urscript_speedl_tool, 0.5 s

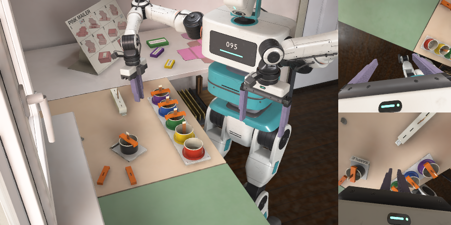R -157 953 1470, 9 99 -6, 52 0 85, 19. L 276 781 1029, 0 100 0, -77 0 64, 128. Base. Camera 1079, -2 58 82, 100 3 0

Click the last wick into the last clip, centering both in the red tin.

speedl(in_tool([0.232, 0.072, -0.015, 0.10, -0.09, 0.84]), a=5) # right
rq_move(218) # right
speedl(in_tool([0.000, 0.000, 0.000, 0.00, 0.00, 0.00]), a=5) # left
rq_move(0) # left
set_base([0.000, 0.000, 0.000])
